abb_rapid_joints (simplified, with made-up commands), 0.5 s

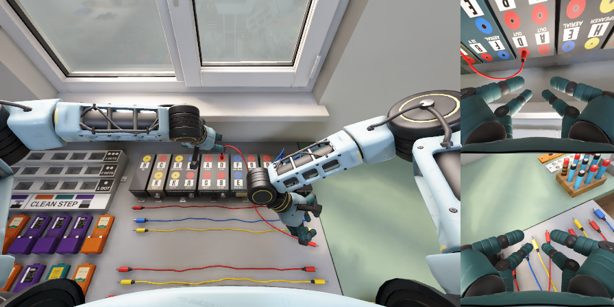R joints 93 23 -128 118 94 -102 -58, 269 -232 110, -22 -73 -65, -91 39 -12, 32, tips 19 -24 109, 19 24 109, -19 15 131, -19 -15 131. L joints 95 37 -106 114 58 -66 -13, 511 75 179, 49 -10 -87, 17 98 -1, 32, tips 19 24 109, 19 -24 109, -19 -16 131, -19 16 131. Torso joints 724. Base. Head 0 53. Camera 128 0 635, 60 0 -80, 0 -100 0
T_ROB_R: MoveAbsJ [93.2,22.6,-128.3,118.5,93.8,-101.9,-57.7], v10, fine, tool0;
T_ROB_R: g_MoveTo 31.9;
T_ROB_R: Set_thumb [18.6,-24.0,109.1];
T_ROB_R: Set_index [18.6,24.1,109.1];
T_ROB_R: Set_middle [-18.6,15.0,131.3];
T_ROB_R: Set_ring [-18.6,-15.0,131.3];
T_ROB_L: MoveAbsJ [94.6,36.7,-105.9,113.9,58.3,-66.3,-13.1], v10, fine, tool0;
T_ROB_L: g_MoveTo 31.8;
T_ROB_L: Set_thumb [18.6,23.9,109.2];
T_ROB_L: Set_index [18.6,-24.0,109.0];
T_ROB_L: Set_middle [-18.6,-15.8,131.1];
T_ROB_L: Set_ring [-18.6,15.6,131.0];
Set_torso [723.8];
Set_base [0.0,0.0,0.0];
Set_head [0.0,53.0];

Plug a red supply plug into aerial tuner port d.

T_ROB_R: MoveAbsJ [82.1,14.1,-134.8,110.3,91.4,-103.6,-63.1], v150, fine, tool0;
T_ROB_R: g_MoveTo 31.7;
T_ROB_R: Set_thumb [18.6,-24.2,109.3];
T_ROB_R: Set_index [18.6,23.8,109.3];
T_ROB_R: Set_middle [-18.6,15.3,131.4];
T_ROB_R: Set_ring [-18.6,-15.4,131.4];
T_ROB_L: MoveAbsJ [96.4,39.1,-104.6,114.4,61.1,-66.8,-16.1], v50, fine, tool0;
T_ROB_L: g_MoveTo 32.0;
T_ROB_L: Set_thumb [18.6,24.0,109.3];
T_ROB_L: Set_index [18.6,-24.3,109.1];
T_ROB_L: Set_middle [-18.6,-15.8,131.3];
T_ROB_L: Set_ring [-18.6,15.9,131.2];
Set_base [0.1,0.0,0.0];
